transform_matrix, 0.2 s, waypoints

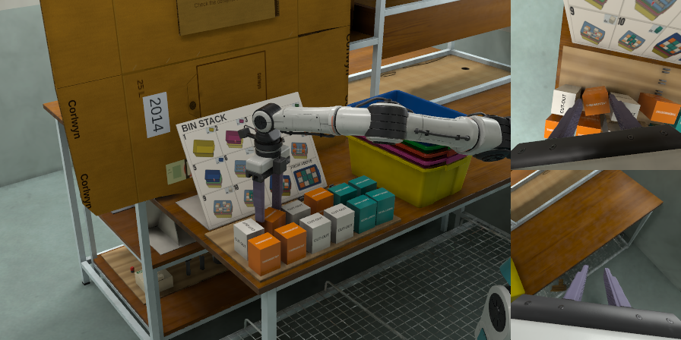R 425 -328 1209, 45 9 -89, -20 -96 -20, 38. L 133 764 997, 0 1 -100, 77 -64 0, 65. Base. Camera -1343 894 1869, 89 -6 -45, -8 -100 -2
right matrix: 0.872 -0.202 0.445 0.425 -0.268 -0.959 0.090 -0.328 0.409 -0.198 -0.891 1.209; gripper: 0.038
left matrix: 0.644 0.765 0.002 0.133 0.765 -0.644 0.006 0.764 0.006 -0.002 -1.000 0.997; gripper: 0.065
base: 0.000 0.000 0.000

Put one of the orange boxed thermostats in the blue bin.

right matrix: 0.872 -0.202 0.445 0.425 -0.268 -0.959 0.091 -0.327 0.409 -0.199 -0.891 1.209
left matrix: 0.644 0.765 0.002 0.133 0.765 -0.644 0.004 0.764 0.004 0.000 -1.000 0.992; gripper: 0.060
